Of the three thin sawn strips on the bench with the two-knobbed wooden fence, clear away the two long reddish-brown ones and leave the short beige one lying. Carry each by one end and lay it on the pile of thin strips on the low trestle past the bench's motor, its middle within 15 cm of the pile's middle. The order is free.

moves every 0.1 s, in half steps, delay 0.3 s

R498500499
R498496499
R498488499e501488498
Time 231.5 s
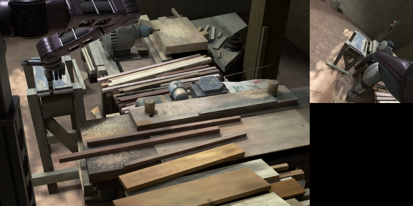C532 R418698590500600500488500599081t513490603i518589604m503590605r489590602l476588586e480621572

R500474500e501474498
R498462499e500462500
R498452499e503456499
R498446499e505452497
R499450497e503454497
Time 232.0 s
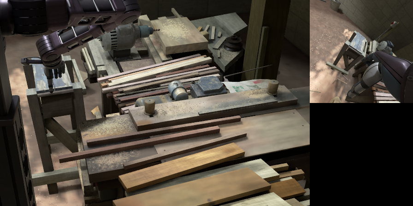C532 R418695590500600500488500599081t513490603i518589604m503590605r489590602l476588586e480619571

R499452497e503454499
R498460499e500460500
R498464499e501462498
R498460499e501460498
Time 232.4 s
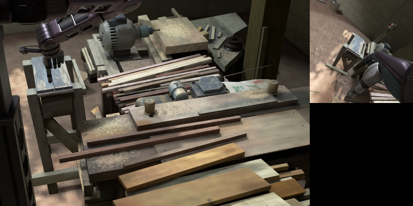C532 R418685590500600500488500599081t513490603i518589604m503590605r489590602l476588586e481610571

R498454499e501454498
R498450499e503450499
R498452499e501450498
R498452499e501450498
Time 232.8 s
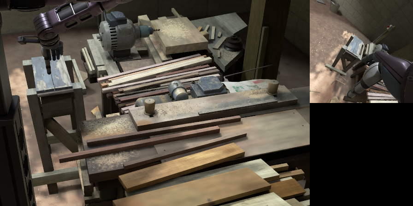C532 R418677590500600500488500599081t513490603i518589604m503590605r489590602l476588586e481602571

R498452499e501450498
R498450499e503450499
R498450499e503452499
R498458499e501456498
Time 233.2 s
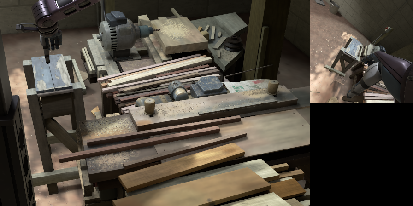C532 R418667590500600500488500599081t513490603i518589604m503590605r489590602l476588586e481592571

R498460499e500456500
R498466499e497458501
R499474497e498472499
Re501488498
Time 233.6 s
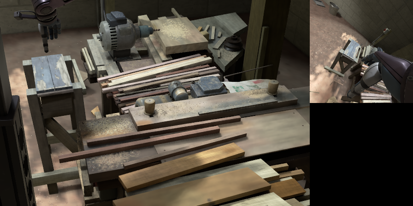C532 R418658590500600500488500599081t513490603i518589604m503590605r489590602l476588586e481582571

hold
hold
hold
R514500488t500504501i500496501m500495500r500495500l500497502e520504477
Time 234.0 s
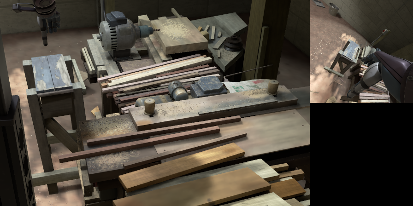C532 R417653590500600500488500599081t513490603i518589604m503590605r489590602l476588586e480577572

R532504475t500512501i500488501m500488500r500488500l500491504e541512452
R552508458500496500500t500511501i500487501m500488500r500488500l500491504e567512419
R568510447500490500500t500512500i500489500m500488500r500489500l501492503e575504394
R580512436501486503500t500511500i500489500m500488500r500488500l501488502e577484376
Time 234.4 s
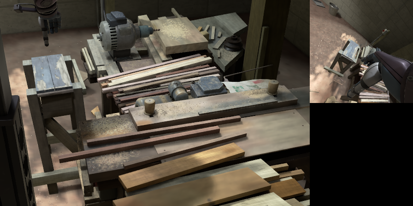C532 R419653589500600500488500599081t513492604i518586605m503587605r490587602l476586587e481577570

R583514428501482503500t500512500i500489500m500488500r500488500l500484502e568468371
R584516422499480502500t500512500i500489500m500488500r500488500
R582516422499480502500t500503500i500499500m500499500r500495500l500496500
R579516421499482502500t501516497i500492498m500496499r500495500l500498500
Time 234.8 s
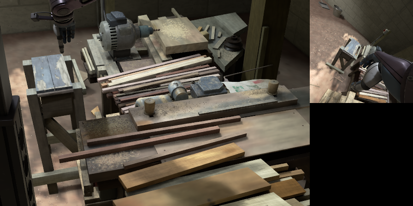C532 R433655578499600500481500598050t513507605i518570606m503570605r490571602l477572591e495578551

R579516414499480502500t500503500i500497500m500497500
R574518410499480502500t500502500i500497500m500498500e508448437
R568518407499480502500t501513497i500491499m500495499e502454456
R562518402499480502500t500499500i500499500m500499500e499464483
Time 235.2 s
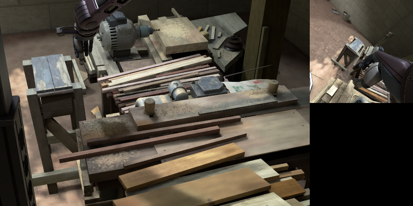C532 R450659561498600500468499595029t513520604i518561605m503563605r490562602l477563592e503568528

R554518400499480502500i500502500e499480497
R543516396499480502500e499492515
R532514395499480502500e499512523
R529516392499480502500e499528523
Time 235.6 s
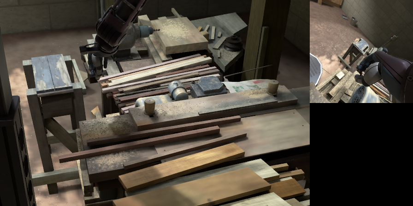C532 R464662542497600500456499590021t513525603i518556605m503560605r490560602l477562592e504559519

R529520394499480504500e500546519
R527530404499480504500
R528536414499480502500
R526540435500482500500
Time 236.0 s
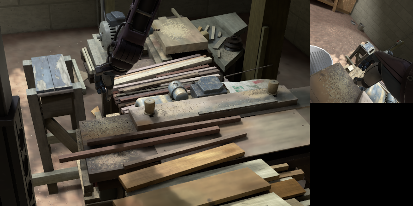C532 R471666520495600499444498583029t513519604i518560605m503560605r490560602l477562592e504560522

R521540450500486500500e492560493
R516536465
R512530477
R506520489
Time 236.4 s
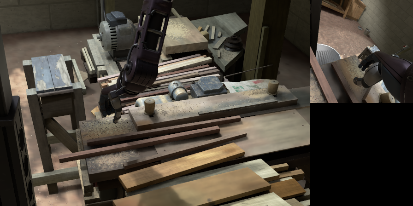C532 R476673504493600499434496575029t513519604i518560605m503560605r490560602l477562592e503573524

R501510496
hold
hold
hold
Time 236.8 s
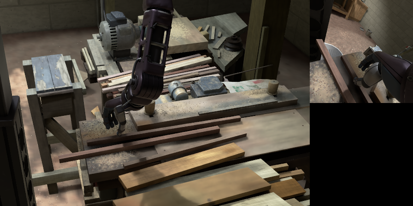C532 R478678499493600499432496574029t513519604i518560605m503560605r490560602l477562592e501581523

hold
hold
R497498503
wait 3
R496508501
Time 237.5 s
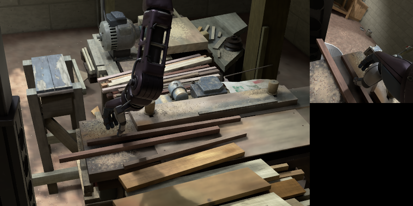C532 R478679500493600498432497574029t513519604i518560605m503560605r490560602l477562592e501582523

R495518503
R495526503
R496526501
R497520501
R497512501
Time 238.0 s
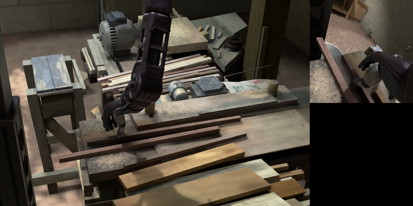C532 R478681500493600499432496574029t513519604i518560605m503560605r490560602l477562592e501583522

hold
hold
hold
Rt501511501i500493501m500492501r499491501
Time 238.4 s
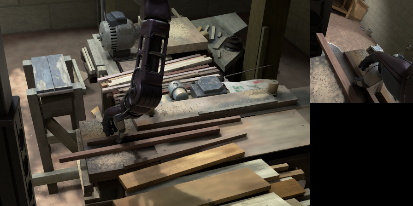C532 R478685500493600499432496574029t513519604i518560605m503560605r490560602l477562592e500587522

Rt503525495i500485495r499492501
Rt505532487i500484495m500491500r500491500
Rt506534481i500485494m500493499r501492499
Rt504533477i500485494
Rt502531475i500484494m500493498
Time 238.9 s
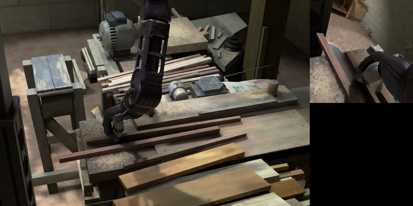C532 R478685500493600499432497574012t515530604i518554605m503554606r489553603l476562592e499587522

Rt500530474i499482494m500490497r500497499
Rt499529474r500495498
Rt499528474i498479493m501489496r501492496
hold
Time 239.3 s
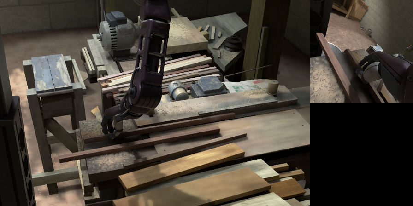C532 R478685500493600499433497574005t520540599i520561605m503553607r489549603l476562592e499587522

hold
R497488501499500496500r501496499
R497476501501500492500r501494498
R497456503504500489500r502492497
R495444503504500487500r502488496
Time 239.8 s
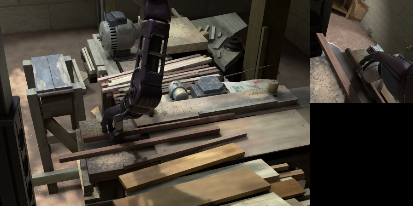C532 R478685500493600498432497574004t520541598i521562605m502553608r489549603l476562592e499587522

R494446504504500487500r502487495
R494458504503500490500
R496476505502500494500
hold
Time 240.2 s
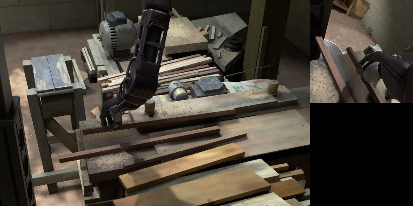C532 R478677500500600500432500574004t520542597i521562605m502554608r490549604l476562592e502580522

hold
hold
R496480513
R493460527
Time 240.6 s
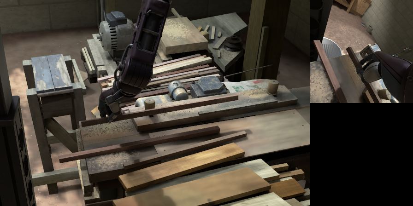C532 R477672501505600501432503574004t520542597i521562605m502553608r490548604l476562592e503574523

R488450551
R477452570
R464466589
R456484601
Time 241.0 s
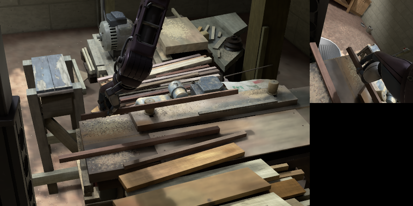C532 R477667504505600501433503574004t520542597i521562605m502553608r490548604l476562592e503569523

R451496606
R450500608502504501500
R452502608502508501500
R454504609502510501500
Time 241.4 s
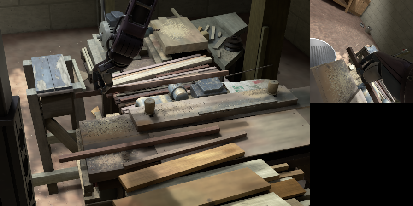C532 R470662522505600501433503574004t520542597i521562605m502553608r490548604l476562592e503556524

R458502610499508502500
R463502612499508502500
R471502613499510502500
R478502617502510501500
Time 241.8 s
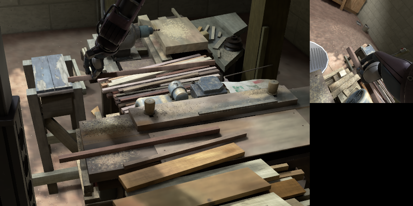C532 R462662544505600501436502577004t520542597i521562605m502553608r490548604l476562592e503557525

R487502618502510501500
R495502616500510500500
R504502617500510500500
R510502617499510502500
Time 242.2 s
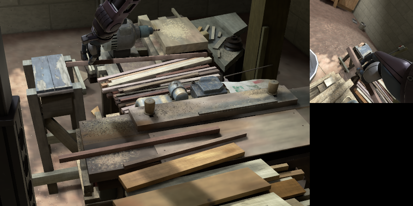C532 R457663567503600501441501581004t520542597i521562605m502553608r490548604l476562592e503563528

R519502616502510501500
R525504616502508501500
R528508612
R528514612
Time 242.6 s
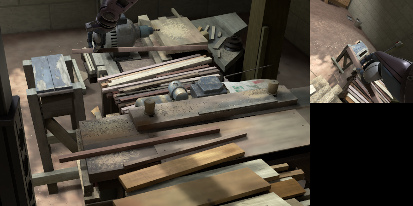C532 R459664590502600500446501584004t520542597i521562605m502553608r490548604l476562592e502572533

R526524612
R524532607501500498500
R519542597
R515550583
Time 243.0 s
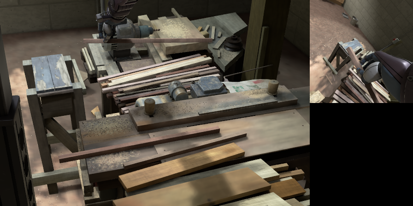C532 R464666613501600500448501586004t520542597i521562605m502553608r490548604l476562592e497580543

R509556564
R506554546
R501546530
R500538519
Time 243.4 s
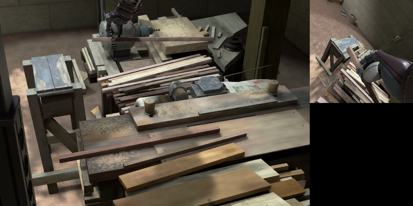C532 R468674632501600500448500586004t520542597i521562605m502553608r490548604l476562592e487592556

R499522508
hold
hold
hold
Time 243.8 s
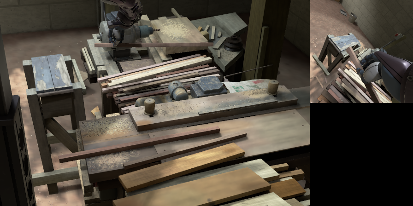C532 R469683638501600500448500586004t520542597i521562605m502553608r490548604l476562592e474602564

hold
hold
R499498496
hold
hold
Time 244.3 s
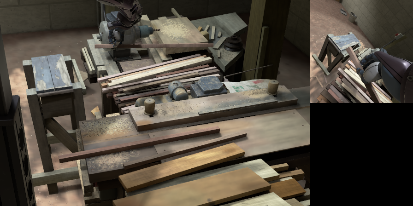C532 R469684638501600500448500586004t520542597i521562605m502553608r490548604l476562592e472603565

R497498497
hold
hold
hold
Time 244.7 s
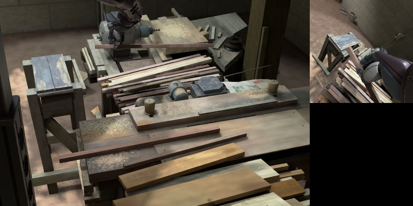C532 R469684638501600500448500586004t520542597i521562605m502553608r490548604l476562592e473603564

R498504499e501502503
R498514499e501514503
R498526499e499528502
R498538499e497540501
R499548497e493550502
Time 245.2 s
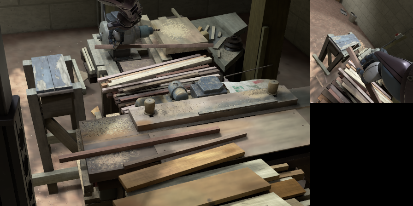C532 R469684638501600500448500586004t520542597i521562605m502553608r490548604l476562592e473603564

R499556497e485554506
R499548497e492548504
R498542499e497544501
R498538499e500544500
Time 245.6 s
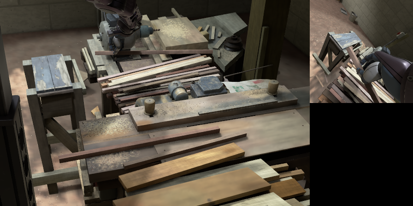C532 R469692638501600500448500586004t520542597i521562605m502553608r490548604l476562592e472611565

R498540499e500542500
R499542497e500544500
R499540497e502542501
R499540497e497544501
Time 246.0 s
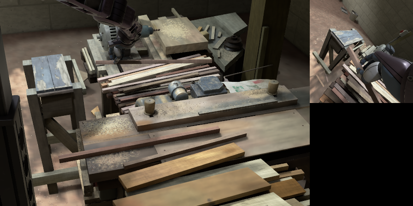C532 R469701638501600500448500586004t520542597i521562605m502553608r490548604l476562592e471620565

R500538500e497542501
R498540499e499542502
R498540499e502544501
R498540499e503542499
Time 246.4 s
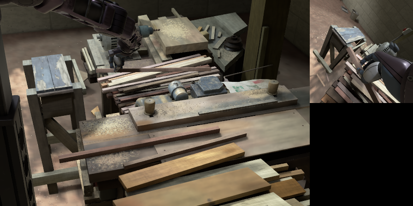C532 R469710638501600500448500586004t520542597i521562605m502553608r490548604l476562592e471629565

R499542497e503544499
R499542497e500544500
R498540499e500542500
R498538499e503542499
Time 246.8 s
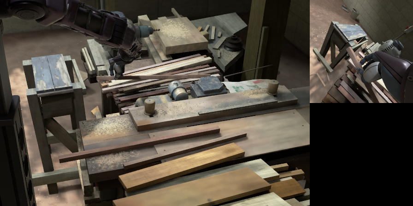C532 R469718638501600500448500586004t520542597i521562605m502553608r490548604l476562592e471637565

R498532499e511538497
R501522498e514526496
Re507512498
hold
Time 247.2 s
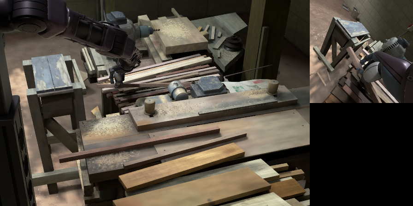C532 R469727638501600500448500586004t520542597i521562605m502553608r490548604l476562592e471646565

hold
hold
hold
R498502499
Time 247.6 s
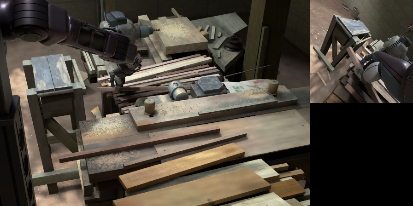C532 R469730638501600500448500586004t520542597i521562605m502553608r490548604l476562592e473649564

R498506499
R499510497
R499510497
R499510497
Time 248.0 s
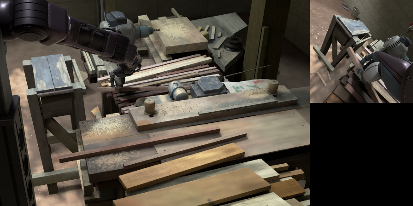C532 R469730638501600500448500586004t520542597i521562605m502553608r490548604l476562592e473649565

R498510499
R498510499
R498506499
R499504497
